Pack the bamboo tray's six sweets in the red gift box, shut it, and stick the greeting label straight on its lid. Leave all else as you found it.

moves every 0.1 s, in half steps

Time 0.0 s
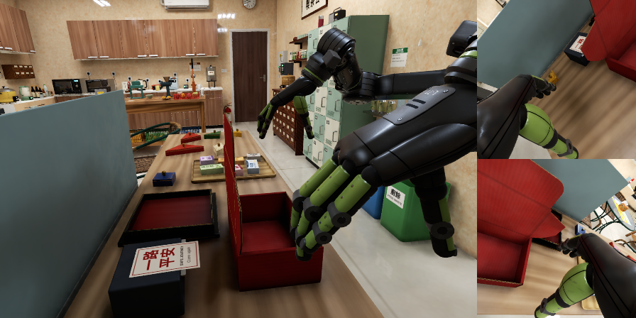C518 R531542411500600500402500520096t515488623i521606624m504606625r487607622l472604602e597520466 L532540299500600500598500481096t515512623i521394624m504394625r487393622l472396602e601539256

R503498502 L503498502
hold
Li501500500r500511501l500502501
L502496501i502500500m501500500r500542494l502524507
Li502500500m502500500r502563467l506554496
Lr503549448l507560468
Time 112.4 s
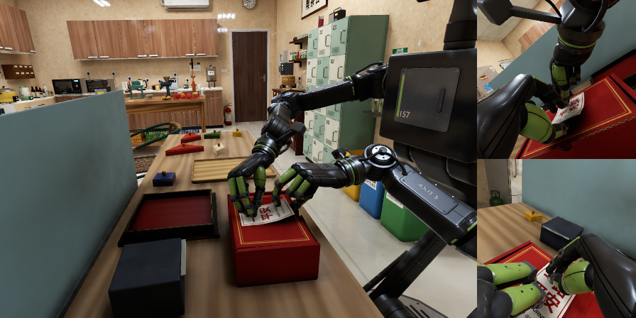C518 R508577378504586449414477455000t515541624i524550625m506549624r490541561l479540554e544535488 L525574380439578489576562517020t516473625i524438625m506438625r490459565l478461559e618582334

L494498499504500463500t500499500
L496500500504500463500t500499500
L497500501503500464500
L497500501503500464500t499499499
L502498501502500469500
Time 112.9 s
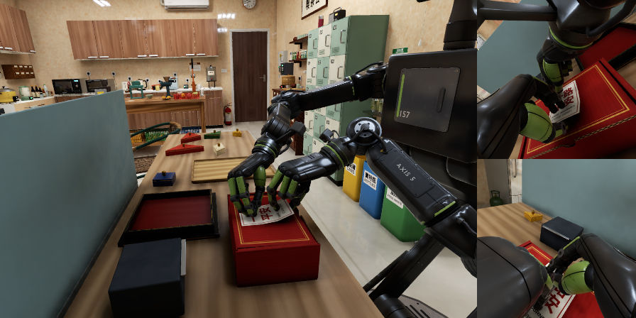C518 R508577378504586448414477455000t515541624i524550625m506549624r490541561l479540554e544535488 L525575381468595492593532519019t515471625i524438625m506438625r490459566l478461559e605577339

L509496501501500479500
L518496501502500489500t500499500i500501500
Rt500502499 L525494501t500496499i499502499m500503499l501499499
L525496501t501492499i499504499m500504499r500500497l501499498
L521496501t500500501i500499500m500500501r500501500l501500500
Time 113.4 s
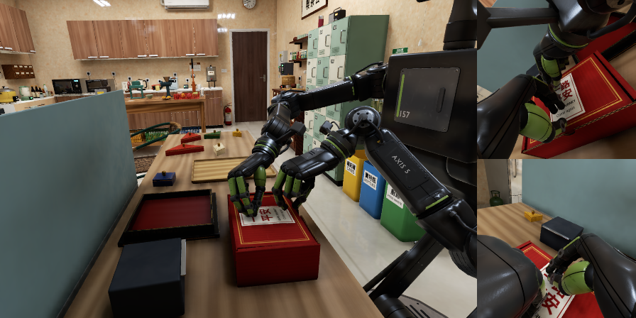C518 R508576378504586448414477455000t515541624i524550625m506549624r490541561l479540554e544535489 L530574381478597494596523519011t516466623i523440625m506440624r490459565l479461558e603577340

L516498500m500498501l500500501
L509498501r500500502
hold
hold
Rt500503499
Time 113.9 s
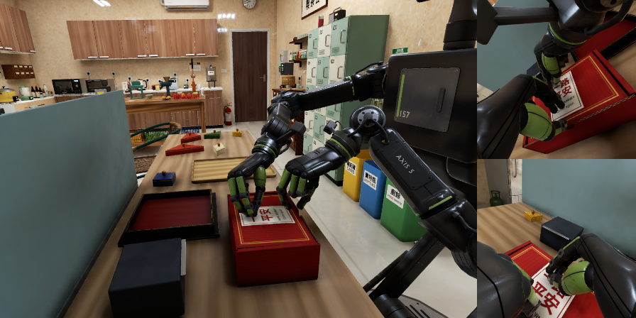C518 R508576378504586448414477455000t515541624i524550625m506549624r490541561l479540554e544535489 L532574381478597494596523519015t515468625i524438625m506438625r490460566l479461559e604577340

L505494491e498492487
L512484477e503490476
R503498502 L518472457500502500500
R503480502 L522464436499504502500
R521470503 L518466420500510504500
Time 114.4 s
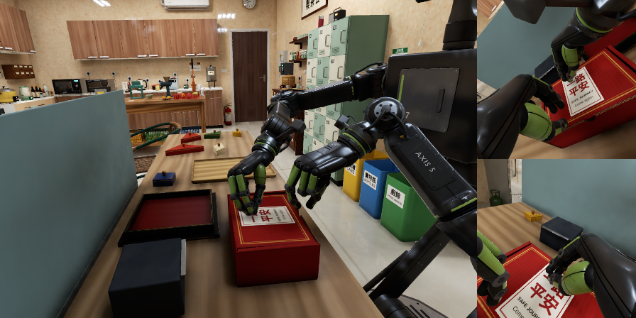C518 R508574378504586449414478455000t515541623i524550625m506550625r490541561l479540554e544534489 L535568370477597494596524517015t515468625i524438625m506438625r490460566l479461559e606575332

R557476506 L508472409502516508500
R564498506t500504500m500498499 L499476404501520510500
R535516504 L496478402500522512500
R508524502 L495478404502522513500
R502524501t500503499 L494480408503522511500
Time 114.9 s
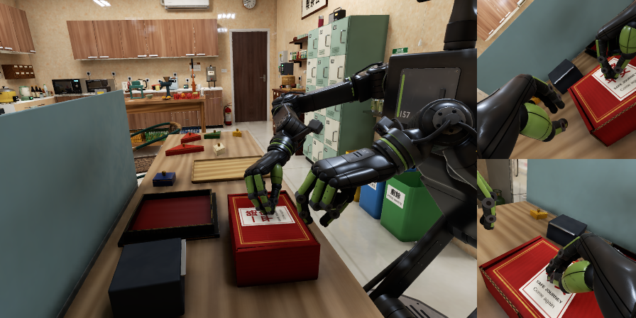C518 R518576379504586449414477455000t515542624i524550625m506550625r490541561l479540554e545537491 L534562344467594500594533498015t515468625i524438625m506438625r490460566l479461559e626567312

R502514501 L495482422501518510500
L497484442501514510500
R502496504 L497490466
R501478503
R520470505
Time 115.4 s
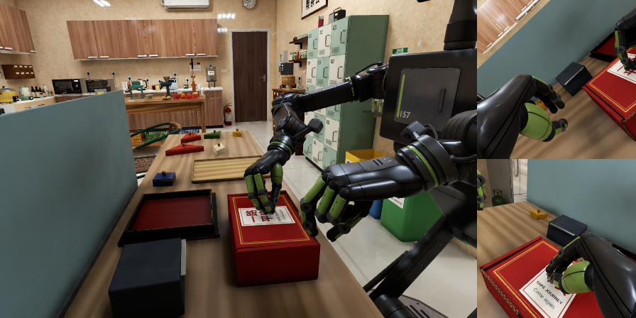C518 R518574379504586449414477455000t515542624i524550625m506550625r490541561l479540554e545537491 L533560333463593504592537490015t515468625i524438625m506438625r490460566l479461559e635561305

R556480508e500494507
R563500507e504508505
R536516505502500501500
R510522503 L502498501500502500500
R499522502
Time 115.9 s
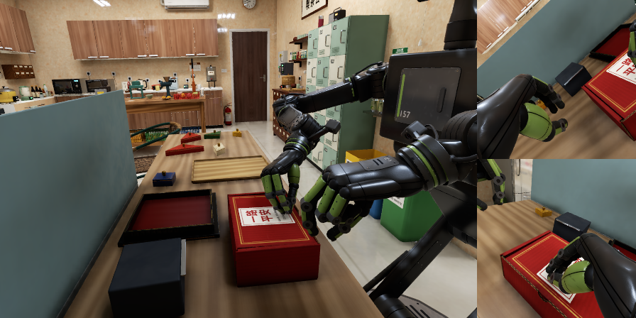C518 R527577380504586449414477455000t515542624i524550625m506550625r490541561l479540554e546539493 L533560333463593504592537490015t515468625i524438625m506438625r490460566l479461559e635561305

R499514502
hold
R502496504
R501478503
R500458516
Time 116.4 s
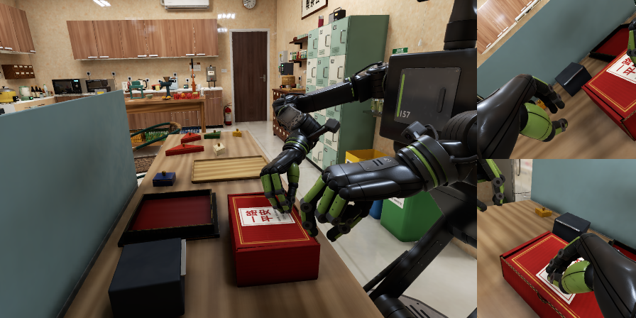C518 R527574380504586449414477455000t515541624i524550625m506550625r490541561l479540554e545538493 L533560333463593504592537490015t515468625i524438625m506438625r490460566l479461559e635561305

R500448542
R500454570
R498466590
R497472598498500499500
R496474600 L501498503
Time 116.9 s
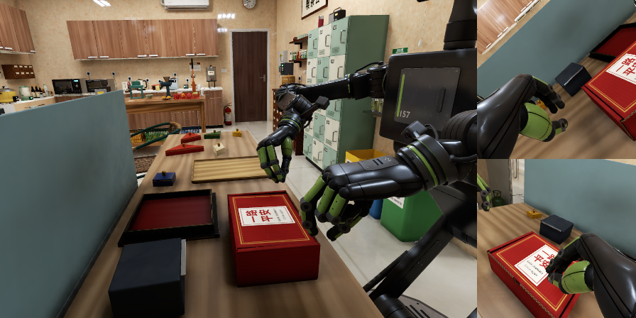C518 R526565401504586449414477455000t515541624i524550625m506550625r490541561l479540554e550530511 L533560334463593504592537490015t515468625i524438625m506438625r490460566l479461559e635561305

R497476598
R497476594
R498478581
R499484560
R499490537
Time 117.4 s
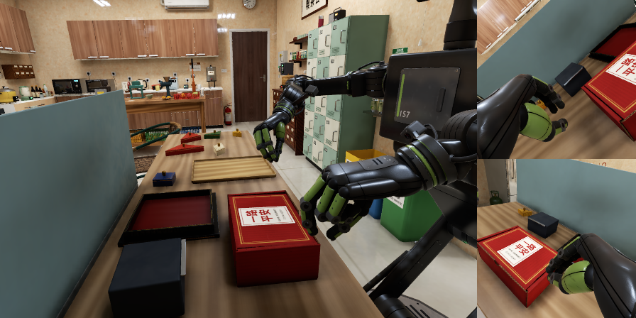C518 R525560422504586449414477455000t515541624i524550625m506550625r490541561l479540554e562523531 L533559334463593504592537490015t515468625i524438625m506438625r490460566l479461559e635561305

R500496516
hold
hold
hold
R509486505t500500499i500501500m500502500l500500501 L508486498t500511500i500489500m500489500
R513474510t500487501i502512502m501515502r500500502l500500502 L516474493t500522500i500478500m500479500
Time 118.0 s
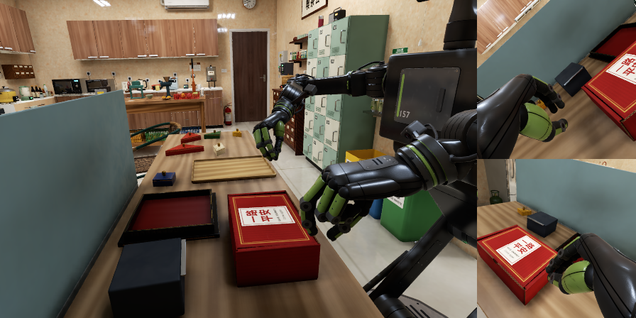C518 R526559423504586449414478455000t515541624i524551625m506550625r490541561l479540555e564522533 L533559333463593504592537490021t515471625i524435625m506435625r490460566l479461559e635560305

R517464515t500473501i500528501m502530502r500498503l501498503 L521464489m500480500
R520460517t500471500i499529500m500529500r500498503l501498503 L523460488i500489500
R519462516m499519498r500500502l500499502e513476513 L520462491
R513472513i499509499r500500502 L516472493
R509486505l500501501 L509484496t500501500
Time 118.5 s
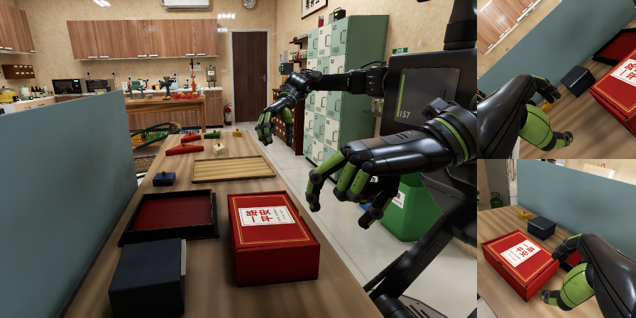C518 R530550427504586449414477455057t515511624i524583626m507584625r490540565l479538558e568517537 L538550331463593504592537490060t515490625i524416626m506415625r490460566l479461559e637555301

R503494502r500500501
R502498501l500501501
hold
hold
L502498501
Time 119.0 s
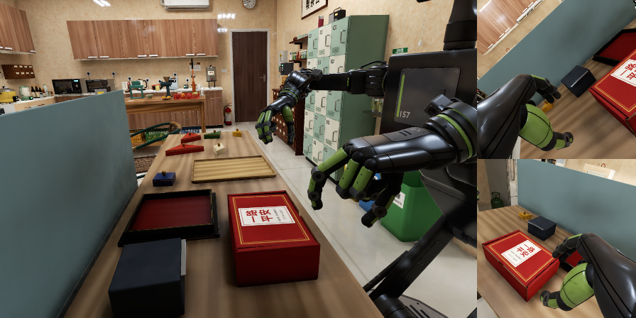C518 R530550427504586449414478455060t515509624i524584626m507584625r490540566l478539560e568517537 L538550331463593504592537490060t515491625i524416626m506415625r490460566l479461559e638555301

hold
hold
hold
hold
hold
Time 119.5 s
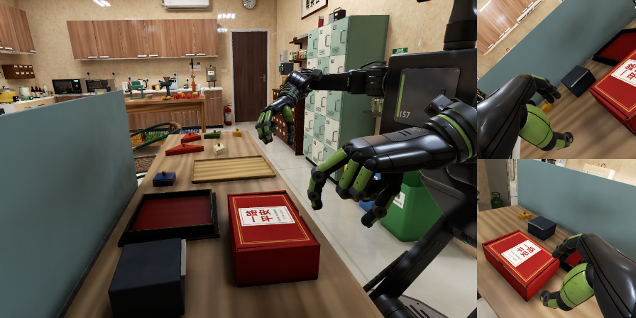C518 R530550427504586449414478455060t515509624i524584626m507584625r490540566l478539560e568517537 L538550330463593504592537490060t515491625i524416626m506415625r490460566l479461559e637555301

done
